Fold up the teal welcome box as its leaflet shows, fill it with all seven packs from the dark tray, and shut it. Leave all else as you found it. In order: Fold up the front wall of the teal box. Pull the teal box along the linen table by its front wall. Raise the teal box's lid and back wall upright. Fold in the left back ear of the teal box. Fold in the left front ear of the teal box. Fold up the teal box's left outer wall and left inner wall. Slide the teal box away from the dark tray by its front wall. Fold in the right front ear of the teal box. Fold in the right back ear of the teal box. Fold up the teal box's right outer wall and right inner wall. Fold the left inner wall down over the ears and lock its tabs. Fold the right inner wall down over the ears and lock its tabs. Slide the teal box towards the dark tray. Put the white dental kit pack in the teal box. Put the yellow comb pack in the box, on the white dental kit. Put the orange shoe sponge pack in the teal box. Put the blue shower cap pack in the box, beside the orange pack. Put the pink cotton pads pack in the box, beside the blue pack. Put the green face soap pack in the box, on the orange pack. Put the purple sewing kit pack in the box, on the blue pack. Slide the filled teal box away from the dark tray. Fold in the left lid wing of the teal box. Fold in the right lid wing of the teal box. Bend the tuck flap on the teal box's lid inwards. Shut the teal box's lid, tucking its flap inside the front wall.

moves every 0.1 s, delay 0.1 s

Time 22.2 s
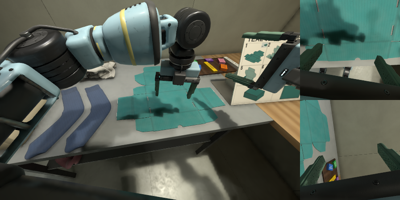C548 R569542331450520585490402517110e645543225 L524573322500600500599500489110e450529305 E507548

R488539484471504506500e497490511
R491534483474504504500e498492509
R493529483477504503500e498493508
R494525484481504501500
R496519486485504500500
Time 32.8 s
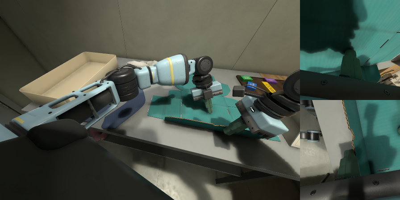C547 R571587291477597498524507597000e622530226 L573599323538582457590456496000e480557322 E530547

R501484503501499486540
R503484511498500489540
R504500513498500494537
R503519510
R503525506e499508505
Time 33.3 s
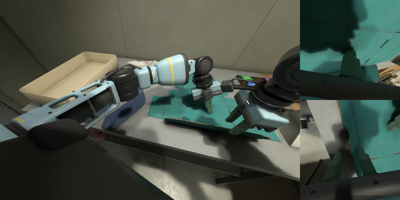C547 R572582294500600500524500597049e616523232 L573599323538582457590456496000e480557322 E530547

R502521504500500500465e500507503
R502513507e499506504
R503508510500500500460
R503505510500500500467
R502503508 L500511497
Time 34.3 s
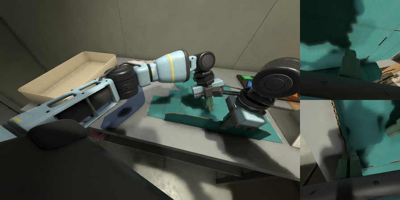C547 R572590297500600501525499597003e615525234 L571593323536583458591458494000e479554322 E530547

R487502466499508500500e508493485 L481473520510506504500
R489502470499507500500 L485486524513506505500
R492502477499505501540 L488496528515507506500
R496502487499503501540 L490500529516507506500
R499501496499501500538 L492500528516507506500e506483496
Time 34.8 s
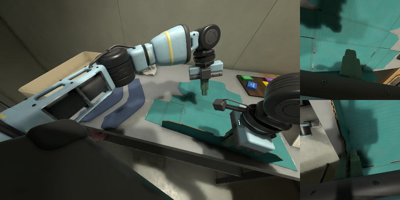C547 R566590282500600501538499593019e619523227 L561580337524594475592470474000e478541323 E530547

L494500525515506505500
L497500520512504503500
L498501512507502502500
hold
hold
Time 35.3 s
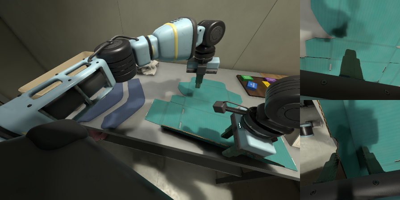C547 R566590281500600500538500593050e619523227 L559580347516599494591483462000e480537322 E530547

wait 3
R499500499
hold
R499500499
hold
hold
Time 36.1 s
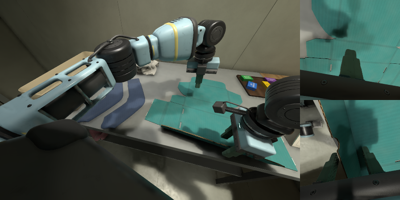C547 R565590281500600500538500593050e619523227 L559580347516599494591483462000e480537322 E530547

R502491498 L496504507501500501500
R504480495 L491507515503499502500
R508469491500500501500 L485511524506499503500
R515466490501500502500e508487475 L481514531508500504500
R529475493502500505500e514498467 L478517535509499504500
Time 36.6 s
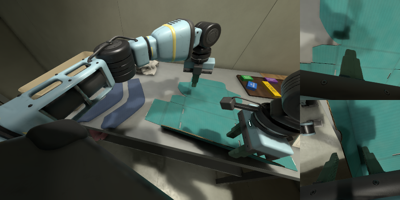C547 R568580278499600501538500593050e621519220 L554584354512599500592488462000e477538323 E530547

R541490496503500508500e519512461 L478517535509499504500
R547499499504500510500e518517460 L479516534508499505500
R547503501504500510540 L482514530508500504500
R544511504503500507540 L486510523506500503500
R541521508502500504540 L490507515504500502500
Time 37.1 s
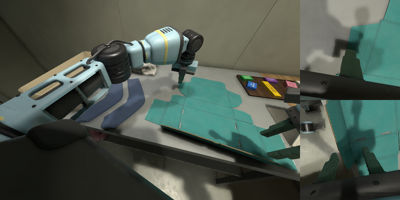C547 R590577277483598507538500593065e629527202 L543592372505599515593501462000e474541325 E530547

R537530511501500502533 L496504507
R533535513
R526535512e501513505
R520534509e500510506
R511526505
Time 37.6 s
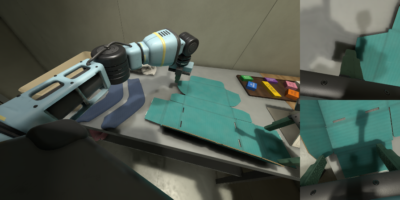C547 R607592282480598508538500593105e630534202 L541593375504598517592503462000e474541326 E530547

R503519502
R500515500 L500499500
R499514500
R500515500
hold
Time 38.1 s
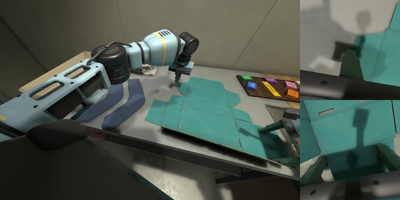C547 R610600284482598510538498593105e631537203 L542593375504598517593503462000e474541326 E530547

hold
hold
hold
L502503503
hold
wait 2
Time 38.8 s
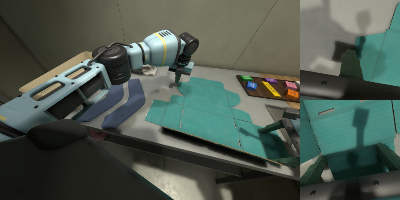C547 R610600284482598510538498593105e631537203 L542594375504598517593503462000e475541326 E530547

hold
Le501493500
Le500488499
Le502487499
L502501501e501489498
Le501490498
